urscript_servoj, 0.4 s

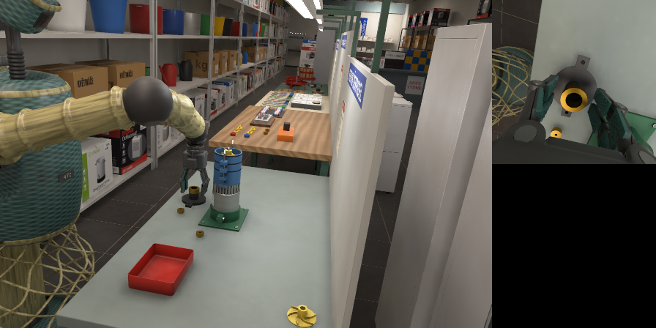R joints 110 -12 75 100 107 68 8, 455 358 790, 0 0 -100, 99 14 0, 65. Torso joints 478. Base. Camera 1057 -873 1359, -30 90 -32, 94 33 7
servoj([1.9234, -0.2014, 1.3013, 1.7539, 1.8729, 1.1909, 0.1348])
rq_move(107)
set_torso([0.478])
set_base([0.000, 0.000, 0.0000])

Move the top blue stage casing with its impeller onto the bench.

servoj([1.9955, -0.1630, 1.4005, 1.7390, 1.9614, 1.2836, 0.0938])
set_base([0.000, 0.000, -0.0002])
